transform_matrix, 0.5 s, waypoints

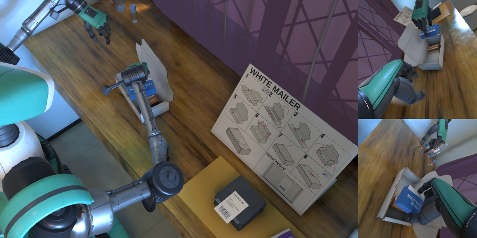R 508 148 133, 25 -8 -97, 28 96 -1, 34, tips 15 11 125, 16 76 125, 6 45 62, -10 43 56, -22 42 51. L 510 422 139, 6 -12 -99, -48 87 -13, 25, tips 15 -20 124, 15 -74 125, 6 -44 74, -10 -40 66, -22 -39 59. Base. Camera 120 -595 1185, 33 44 -84, 80 -60 0
right matrix: -0.929 0.276 0.247 0.508 0.265 0.961 -0.077 0.148 -0.259 -0.005 -0.966 0.133; gripper: 0.034; thumb: 0.015 0.011 0.125; index: 0.016 0.076 0.125; middle: 0.006 0.045 0.062; ring: -0.010 0.043 0.056; little: -0.022 0.042 0.051
left matrix: -0.876 -0.478 0.057 0.510 -0.482 0.868 -0.120 0.422 0.008 -0.133 -0.991 0.139; gripper: 0.025; thumb: 0.015 -0.020 0.124; index: 0.015 -0.074 0.125; middle: 0.006 -0.044 0.074; ring: -0.010 -0.040 0.066; little: -0.022 -0.039 0.059
base: 0.000 0.000 0.000

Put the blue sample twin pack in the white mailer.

right matrix: -0.961 0.103 0.258 0.511 0.102 0.995 -0.017 0.230 -0.259 0.010 -0.966 0.133; gripper: 0.019; thumb: 0.016 0.030 0.122; index: 0.017 0.058 0.122; ring: -0.011 0.043 0.056; little: -0.021 0.041 0.051
left matrix: -0.876 -0.478 0.057 0.509 -0.482 0.868 -0.121 0.422 0.008 -0.134 -0.991 0.139; little: -0.022 -0.039 0.060
